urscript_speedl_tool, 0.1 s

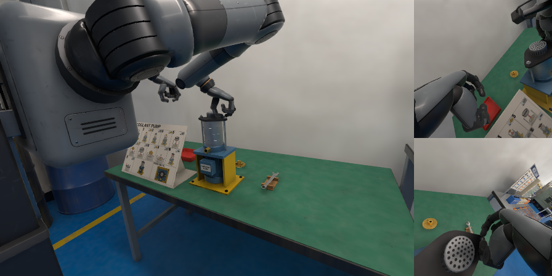R 63 145 805, 1 100 0, 100 -1 3, 1, tips 17 34 107, 25 57 109, 6 44 70, -13 40 62. L -189 75 976, 0 100 1, -80 0 -60, 6, tips 17 -30 108, 25 -62 109, 6 -44 75, -13 -40 67. Base. Camera 456, -2 27 96, 100 8 0

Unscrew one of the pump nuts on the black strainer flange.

speedl(in_tool([0.006, 0.007, 0.003, 0.02, 0.01, -2.17]), a=5) # right
rq_move(255) # right
set_thumb([0.001, 0.011, -0.003]) # right
set_index([0.000, 0.000, -0.010]) # right
set_middle([0.000, 0.000, -0.009]) # right
set_ring([0.000, 0.010, -0.011]) # right
speedl(in_tool([0.000, 0.000, 0.000, 0.00, 0.00, 0.00]), a=5) # left
rq_move(240) # left
set_thumb([0.000, 0.000, 0.000]) # left
set_index([0.000, 0.000, 0.000]) # left
set_middle([0.000, 0.000, 0.000]) # left
set_ring([0.000, 0.000, 0.000]) # left
set_base([0.000, 0.000, 0.00])
